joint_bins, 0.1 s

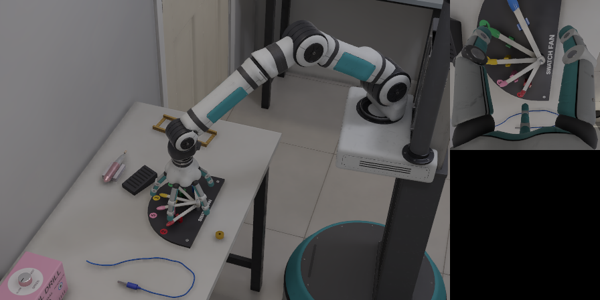R joints -38 49 75 -7 58 -75, 583 375 874, 4 -10 -99, -45 89 -10, 158, tips 0 -90 147, 86 -28 146, 53 72 147, -52 73 147, -86 -28 147. Torso joints 648. Base. Camera 118 1764 2300, 18 -74 -65, -97 -24 0

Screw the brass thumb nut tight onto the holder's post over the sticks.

128 127 128 128 129 128 246 128 132 128 125 129 128 126 126 128 130 126 128 131 129 128 128 128 128 128
